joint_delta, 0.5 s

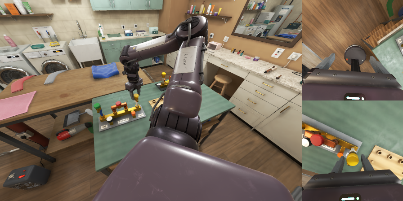R joints 4 118 -23 102 -65 24 -61, 357 -539 158, 0 0 -100, -31 -95 0, 51. L joints 144 20 -123 97 -75 49 158, 470 100 334, 0 0 -100, 0 -100 0, 110. Torso joints 740. Base. Head -70 44. Camera 82 -80 615, 24 -68 -69, -94 -34 0

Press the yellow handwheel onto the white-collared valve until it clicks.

R510514504500487517496504 L500501500501500500500500 B500500500
